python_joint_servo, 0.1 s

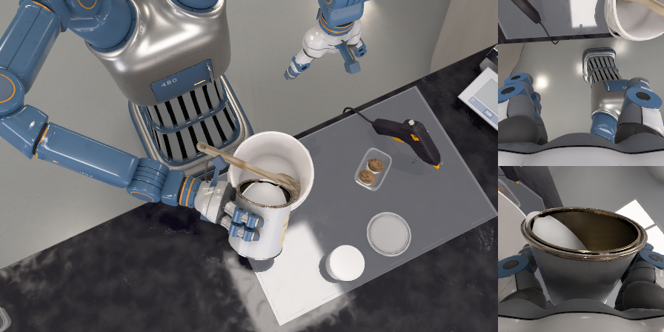R joints 33 57 50 96 -77 -20 45, 655 -5 233, 65 76 -6, 50 -38 78, 101, tips 0 -62 117, 14 62 118, -16 62 118. L joints -7 15 -3 85 -19 82 97, 457 242 321, 0 0 -100, 0 -100 0, 115, tips 0 72 116, 15 -71 117, -15 -71 117. Torso joints 215. Camera 801 -82 1098, -26 12 -96, 43 90 0
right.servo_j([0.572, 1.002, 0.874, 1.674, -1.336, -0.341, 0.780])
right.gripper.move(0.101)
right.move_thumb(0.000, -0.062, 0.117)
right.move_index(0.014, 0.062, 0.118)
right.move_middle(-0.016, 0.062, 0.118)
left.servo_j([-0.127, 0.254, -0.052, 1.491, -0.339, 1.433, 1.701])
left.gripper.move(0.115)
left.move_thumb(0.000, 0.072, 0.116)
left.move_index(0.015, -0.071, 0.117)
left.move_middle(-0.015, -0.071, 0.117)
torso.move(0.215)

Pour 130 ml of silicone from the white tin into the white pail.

right.servo_j([0.558, 0.983, 0.850, 1.685, -1.296, -0.369, 0.666])
right.gripper.move(0.087)
right.move_thumb(0.000, -0.036, 0.117)
right.move_index(0.016, 0.040, 0.120)
right.move_middle(-0.014, 0.039, 0.120)
left.servo_j([-0.127, 0.252, -0.052, 1.494, -0.339, 1.432, 1.701])
